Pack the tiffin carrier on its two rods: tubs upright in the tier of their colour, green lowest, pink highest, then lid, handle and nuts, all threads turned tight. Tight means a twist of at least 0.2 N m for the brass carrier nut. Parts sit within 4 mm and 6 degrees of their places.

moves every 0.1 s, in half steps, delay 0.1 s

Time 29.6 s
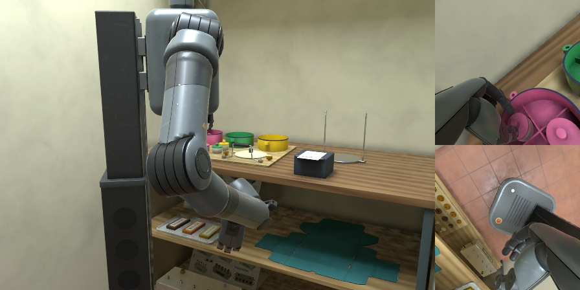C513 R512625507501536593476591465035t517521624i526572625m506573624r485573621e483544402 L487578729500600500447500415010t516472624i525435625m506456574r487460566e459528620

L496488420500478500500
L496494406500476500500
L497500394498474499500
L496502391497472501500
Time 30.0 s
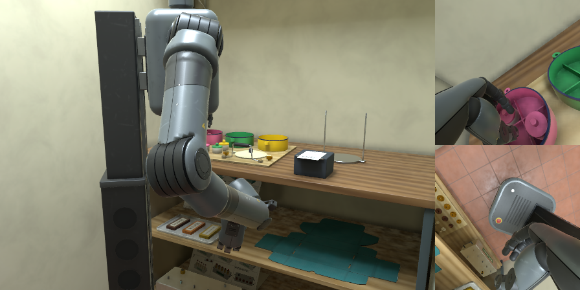C513 R512625507501536593476591465035t517521624i526572625m506573624r485573621e483544402 L486575711500600501462501408010t516472624i525435625m506456575r487460566e448543602

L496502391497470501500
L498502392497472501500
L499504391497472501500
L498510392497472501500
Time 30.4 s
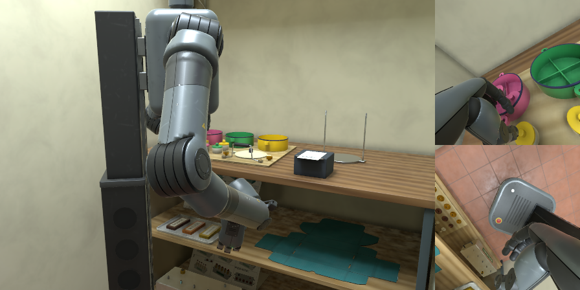C513 R512625507501536593476591465035t517521624i526572625m506573624r485573621e483544402 L485575687500600501483501402010t516472624i525435625m506456575r487460566e444553581

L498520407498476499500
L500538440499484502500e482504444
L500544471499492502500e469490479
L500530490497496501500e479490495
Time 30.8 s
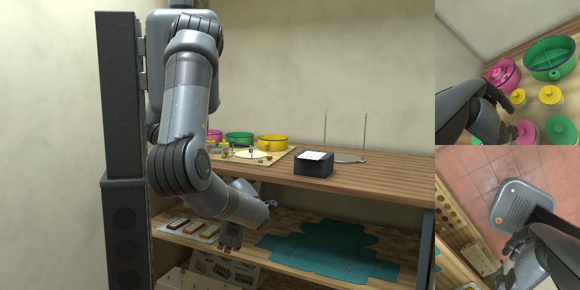C513 R512625507501536593476591465035t517521624i526572625m506573624r485573621e483544402 L484581670500600501498501400010t516472624i525435625m506456575r487460566e441554568

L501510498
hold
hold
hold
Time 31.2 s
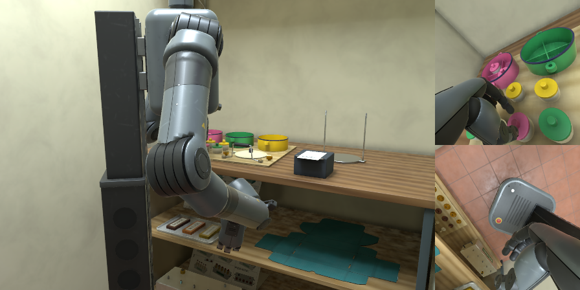C513 R512625507501536593476591465035t517521624i526572625m506573624r485573621e483544402 L484583670500600500499500400010t516472624i525435625m506456575r487460566e440554568

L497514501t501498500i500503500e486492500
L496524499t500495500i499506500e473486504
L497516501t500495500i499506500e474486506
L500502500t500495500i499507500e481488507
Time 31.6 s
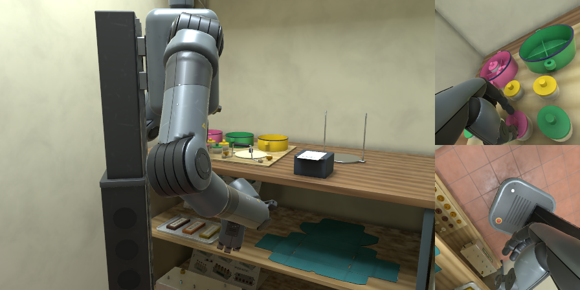C513 R512625507501536593476591465035t517521624i526572625m506573624r485573621e483544402 L484586670500600500499500400005t517469624i525439625m506456575r487460566e436552569

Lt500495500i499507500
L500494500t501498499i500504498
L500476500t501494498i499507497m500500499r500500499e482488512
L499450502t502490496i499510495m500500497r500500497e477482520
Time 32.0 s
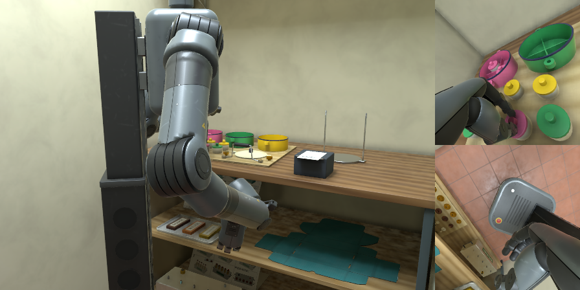C513 R512625507501536593476591465035t517521624i526572625m506573624r485573621e483544402 L484585670500600500499500400002t516468624i524443626m506456575r487460566e434550571

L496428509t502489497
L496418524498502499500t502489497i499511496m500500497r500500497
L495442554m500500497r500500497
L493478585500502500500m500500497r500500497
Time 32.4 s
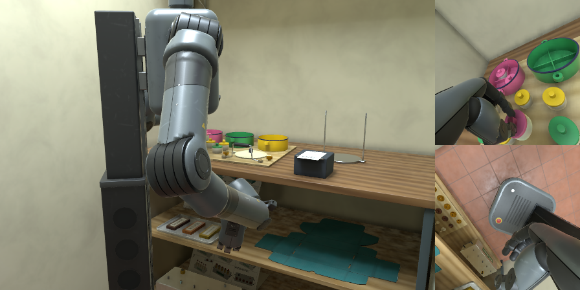C513 R512625507501536593476591465035t517521624i526572625m506573624r485573621e483544402 L483570673500600500498500400000t515466623i524443625m506456571r487460563e432546580

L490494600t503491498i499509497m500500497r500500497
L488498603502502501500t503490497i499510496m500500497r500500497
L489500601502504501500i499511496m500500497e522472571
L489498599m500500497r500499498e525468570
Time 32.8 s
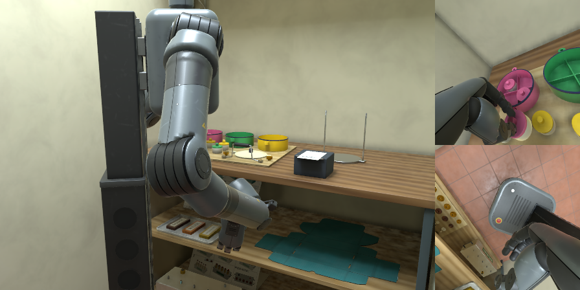C513 R512625507501536593476591465035t517521624i526572625m506573624r485573621e483544402 L481569695500600499497499400000t515466623i524443625m506456567r487460559e438542596

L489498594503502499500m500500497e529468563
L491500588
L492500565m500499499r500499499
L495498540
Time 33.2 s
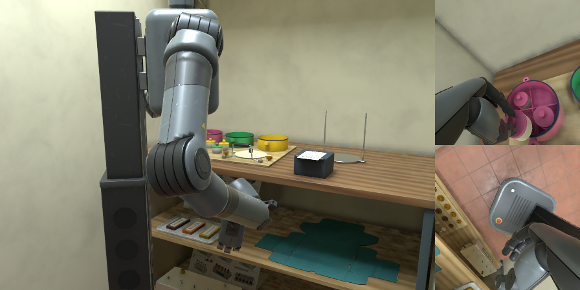C513 R512625507501536593476591465035t517521624i526572625m506573624r485573621e483544402 L479568715500600499495499400000t515466623i524443625m506456564r487459558e444535609

L498500518
L499500504t503491498i499509497r500499499
Lt503495499i499506498r500499500
Lt503496499i500505498m500500502r500500501
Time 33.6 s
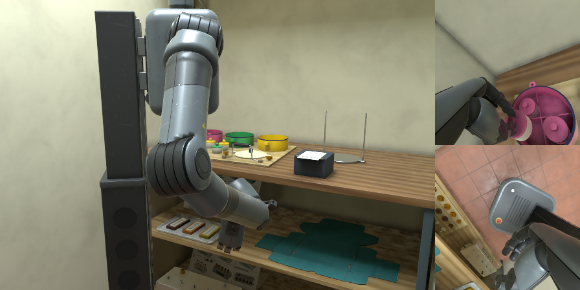C513 R512625507501536593476591465035t517521624i526572625m506573624r485573621e483544402 L479568718500600500495500400001t515466623i524443625m506455564r486457556e445534610

L500504500r500501502
L500522500t502495499m500501503r500501502
L503544499500502500500r500501502
L503558499
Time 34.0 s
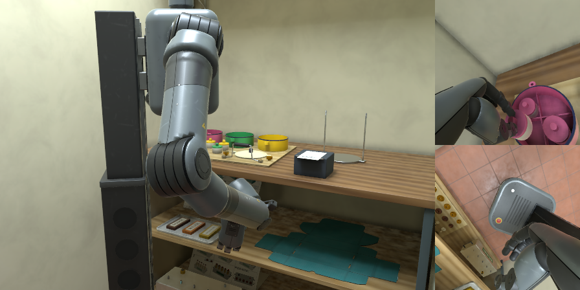C513 R512625507501536593476591465035t517521624i526572625m506573624r485573621e483544402 L479572718500600500495500400001t517467624i524443625m506456566r487458558e446535610

L504562501
L503550499
L501532498t501494498i499506498
L501514498t501493498
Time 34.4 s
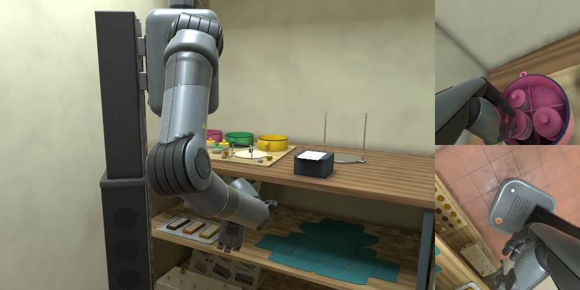C513 R512625507501536593476591465035t517521624i526572625m506573624r485573621e483544402 L479583718500600500494500400001t517467624i524443625m506456567r487459559e449538609

hold
Lm500500499
L498500499i499507498
Lt502495499i500505498
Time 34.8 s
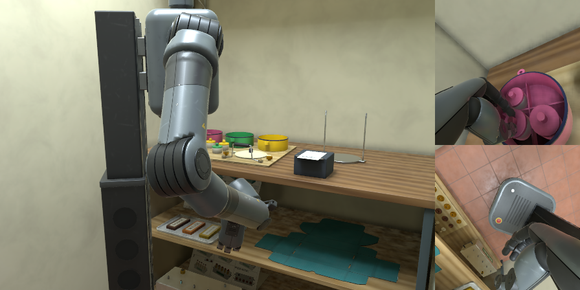C513 R512625507501536593476591465035t517521624i526572625m506573624r485573621e483544402 L480585718500600500494500400001t516467623i524443625m506456567r487459559e449538608

Lt501498500i500502500m500500501
L500498500t500501500i500499500m500500501
Lt500501500i500499500
Lt500502500i500498500
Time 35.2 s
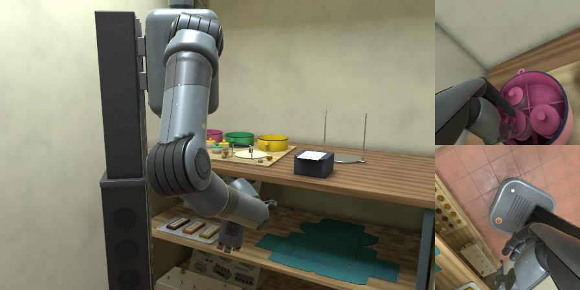C513 R512625507501536593476591465035t517521624i526572625m506573624r485573621e483544402 L479585718500600500494500400003t516468624i525441625m506456567r487459559e449538608

Lt500502500i500498500
Lt500505500i500494500m500500501r500500501
Lt500503500m500500504r500501504
Lm500500506r500501505
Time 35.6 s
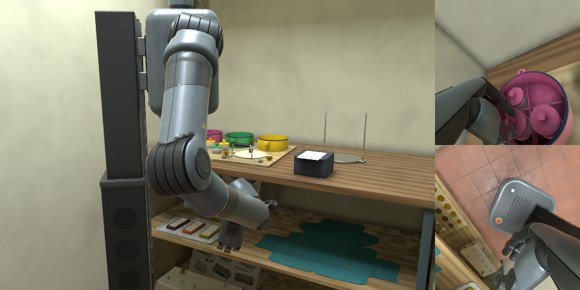C513 R512625507501536593476591465035t517521624i526572625m506573624r485573621e483544402 L479584718500600500494500400009t516472624i525436625m506456568r487459561e449538608

Lt501500500m500500505r500501505
L500494500m500500504
L499472497500498500500r500500502
L497450491500496500500
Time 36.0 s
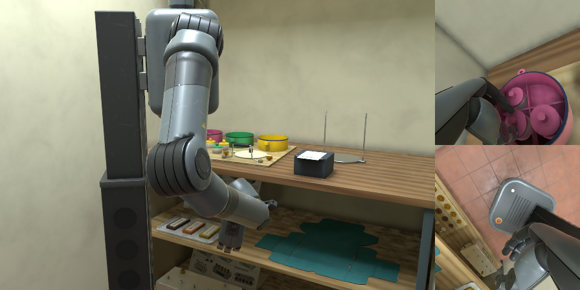C513 R512625507501536593476591465035t517521624i526572625m506573624r485573621e483544402 L479583718500600500495500400010t517472624i525435625m506456574r487460566e448538608

L488454458500488500500
L477470424500478500500
L469486407500474500500i500501499
L466498400497472501500
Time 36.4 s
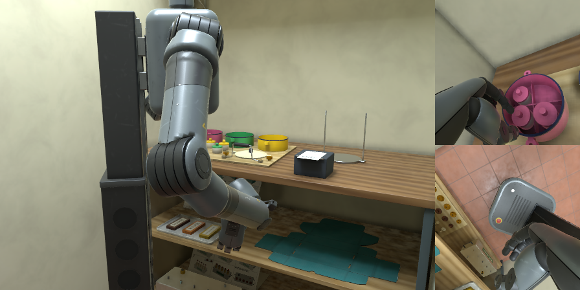C513 R512625507501536593476591465035t517521624i526572625m506573624r485573621e483544402 L475575704500600501509501400010t517472624i525435625m506456575r487460566e441543598

L468504398497472501500e466528422
L469504399497472501500
L468502398497472501500
L468504398497470501500
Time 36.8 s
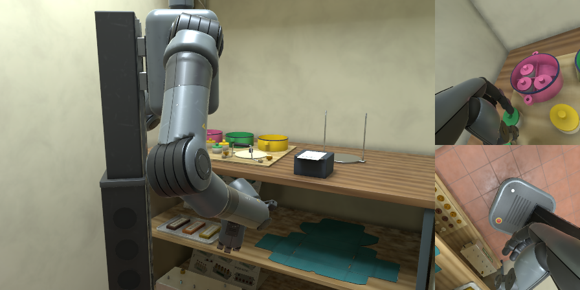C513 R512625507501536593476591465035t517521624i526572625m506573624r485573621e483544402 L469575685500600501527501404010t517472624i525436624m506456575r487460566e435548579

L469508399499470502500e475502420
L471516408499474502500e452478431
L478532437497482501500e449468458
L488546468497488501500e459470486
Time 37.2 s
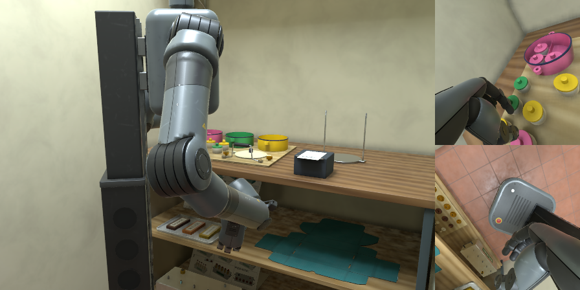C513 R512625507501536593476591465035t517521624i526572625m506573624r485573621e483544402 L462577665500600501546501411010t517472624i525436624m506456575r487460566e427546565

L496534488e477480499
L499514497e492492502
L503502499498500499500
hold
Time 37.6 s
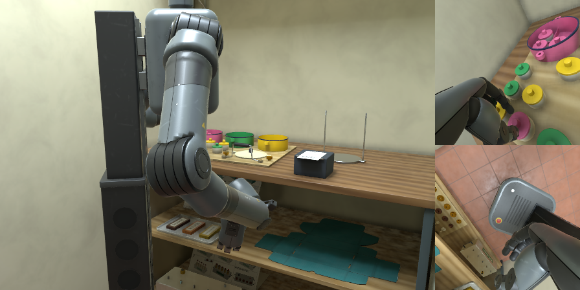C513 R512625507501536593476591465035t517521624i526572625m506573624r485573621e483544402 L462583662499600500549501413010t517472624i525436624m506456575r487460566e424543565

L500500500t500497500i500501500
L500512500t500495500i500503500
L500522500t500495500
L500516500t500495500i500504500
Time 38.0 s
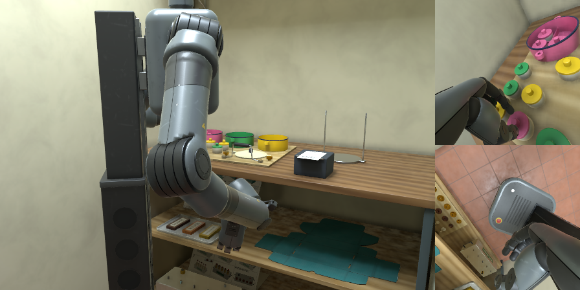C513 R512625507501536593476591465035t517521624i526572625m506573624r485573621e483544402 L462585662500600500549500413005t517469624i525438625m506456575r487460566e424544564

L500504500501500498500t500495500i500504500
Lt500495500i500504500
L500494500t500498499i500501499
L500472500t501495498i500505498m500500499r500500499
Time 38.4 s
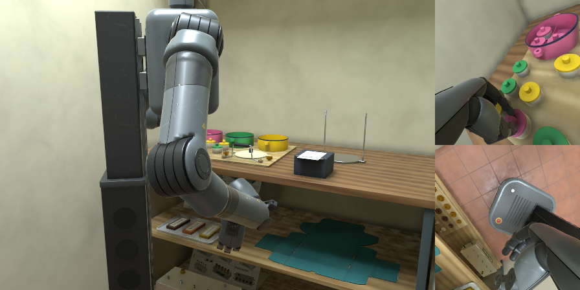C513 R512625507501536593476591465035t517521624i526572625m506573624r485573621e483544402 L462586662501600500549500413001t517465624i525440625m506456575r487460566e424544564

L501446503t501491497i499509497m500500497r500500497
L505426511t501490497i499509497
L513418523i499509497m500500497r500500497e497490551
L530444552499502502500i499509497m500500497r500500497
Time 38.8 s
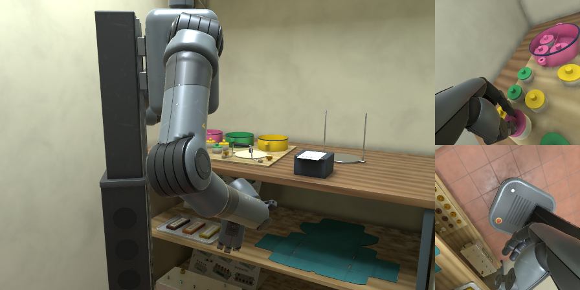C513 R512625507501536593476591465035t517521624i526572625m506573624r485573621e483544402 L463573664501600501549500413000t516464623i525441624m506456572r487460564e423542570

L547480577t503491497m500500497r500500497
L554496592500502500500m500500497r500500497
L554500592500502500500
L553500589m500500497r500499497e552488584
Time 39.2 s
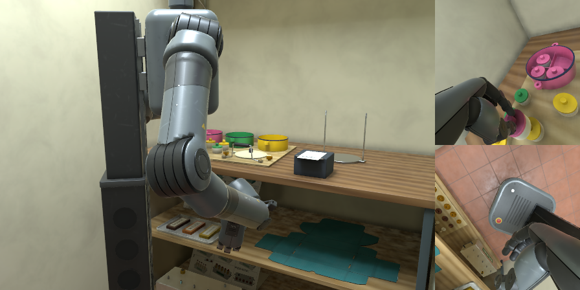C513 R512625507501537593476591465035t517521624i526572625m506573624r485573621e483544402 L472568681500600500548499412000t516464623i525441625m506456568r487460560e433543590

L553498586
L553498586503502499500i499510497m500500497
L553500589r500499499
L555502590502502501500
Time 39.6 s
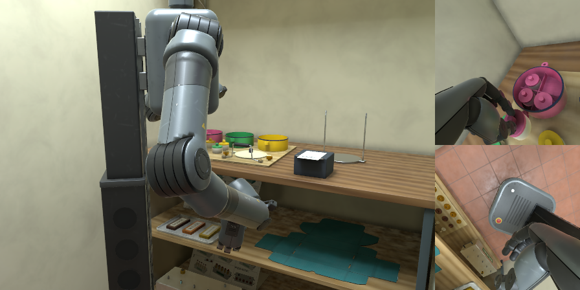C513 R512625507501536593476591465035t517521624i526572625m506573624r485573621e483544402 L484568700501600499547499412000t516464623i525441625m506456565r487459557e447538607

L554502588502502501500m500499499r500499499
L550500580
L542498570503502499500e563462543
L530498549e545468530
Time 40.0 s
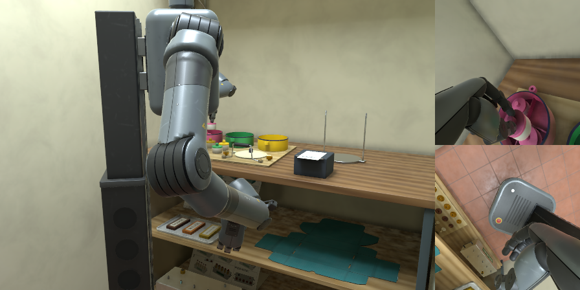C513 R512625507501536593476591465035t517521624i526572625m506573624r485573621e483544402 L495568718500600499547499412000t516464623i525441625m506455564r486458556e463530620

L516500530
L507502512
hold
hold
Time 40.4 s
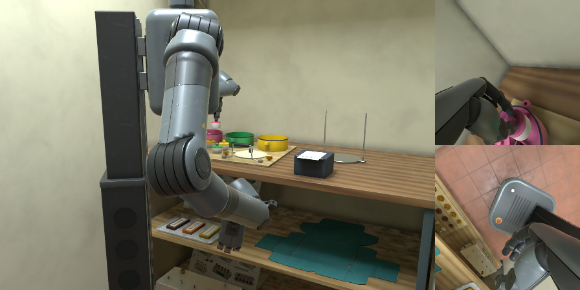C513 R512625507501536593476591465035t517521624i526572625m506573624r485573621e483544402 L499568724500600499546499411000t516464623i525441625m506455564r486458556e467528622

hold
L498524499
L498548499
L498564499
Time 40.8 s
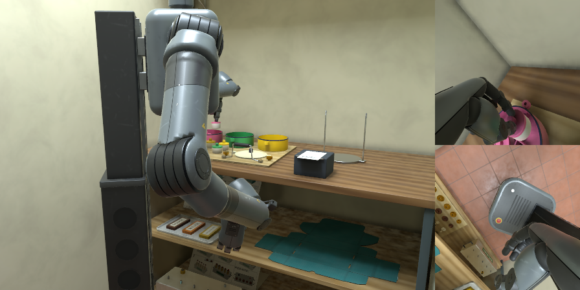C513 R512625507501536593476591465035t517521624i526572625m506573624r485573621e483544402 L498572724500600500546499411000t516464623i525441625m506455564r486458556e468529621

L498564499
L499552497
L498532499
L498516499t504491498i499510496r500499500
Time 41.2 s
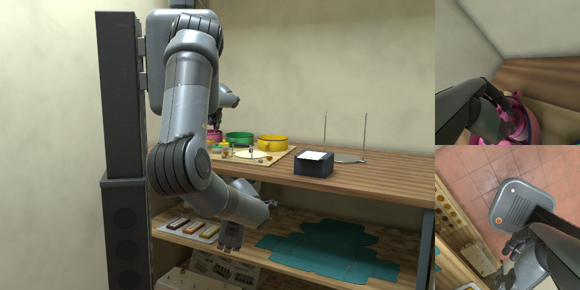C513 R512625507501536593476591465035t517521624i526572625m506573624r485573621e483544402 L498585724500600500546499411000t516464623i525441625m506455564r486458556e470531620

hold
hold
hold
Lt503492498i500505498
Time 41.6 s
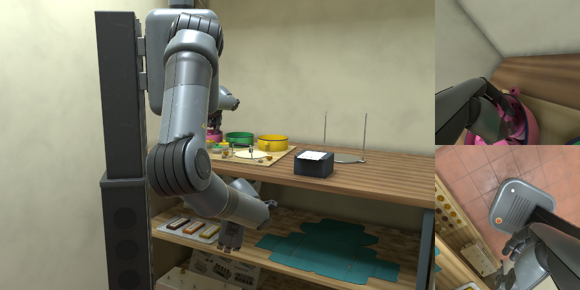C513 R512625507501536593476591465035t517521624i526572625m506573624r485573621e483544402 L498585724500600500546500411000t517465624i524442624m506455564r486457556e470532620

Lt502495499i500503499
Lt501498500i500501500
L500500500t500501500i500501500
Lt500501500i500500499
Lt500502500i500499500
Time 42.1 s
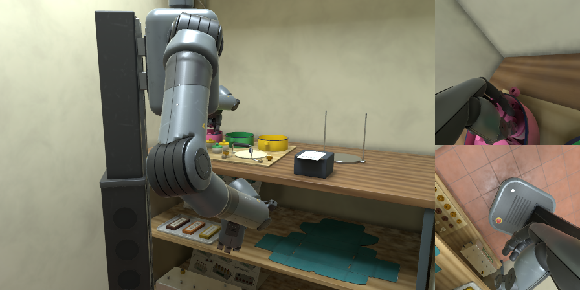C513 R512625507501536593476591465035t517521624i526572625m506573624r485573621e483544402 L498585724500600500546500411002t517466624i525441625m506455564r486457556e470532620

Lt500502500i500498500
Lt500506499i500495500m500500502r500501502
Lm500501505r500501505
Lt500503500i500497500m500500506r500501505
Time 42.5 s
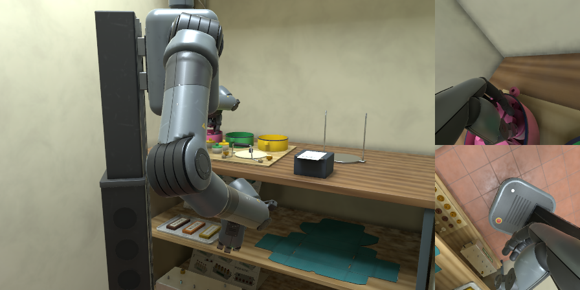C513 R512625507501536593476591465035t517521624i526572625m506573624r485573621e483544402 L498585724500600500546500411007t517470624i525437624m506455565r486457558e470532620

Lm500500506r500501505
L500496500m500500506r500501505
L500476500r500501504
L493456496m500500503r500501503
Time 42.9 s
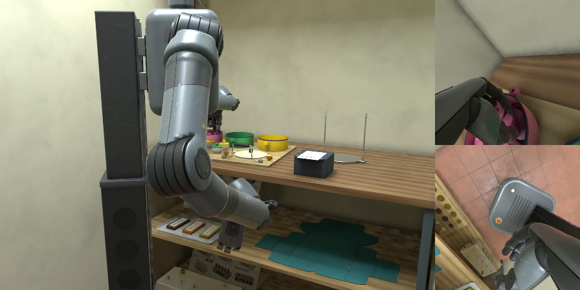C513 R512625507501536593476591465035t517521624i526572625m506573624r485573621e483544402 L498584724500600500546500411010t516472624i525435624m506456573r487459564e469531620

L471456478
L445466460
L424482451500498500500
L418494447e417520456
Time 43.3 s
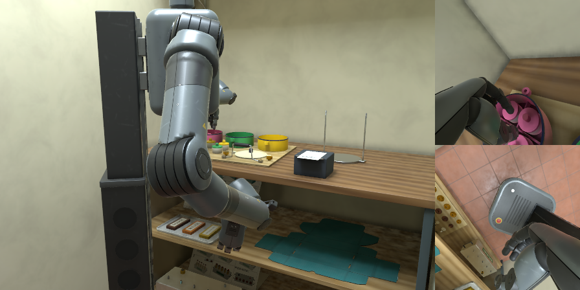C513 R512625507501536593476591465035t517521624i526572625m506573624r485573621e483544402 L490576718500600501546500411010t516472624i525435624m506456575r487460566e455535614

L419502445497496501500e420514451
L421504446
L421508449500498500500
L426516452500498500500
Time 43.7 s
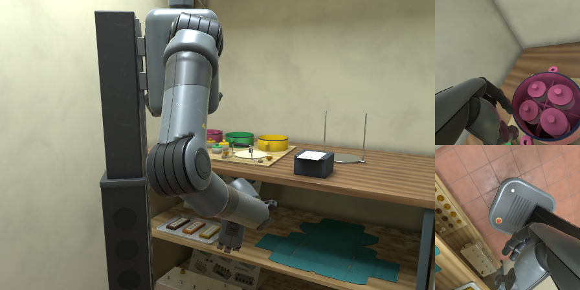C513 R512625507500536593476591465035t517521624i526572625m506573624r485573621e483544402 L470576705500600501548501412010t516472624i525435624m506456575r487460566e439538602

L450530466
L477542484
L493530496
hold
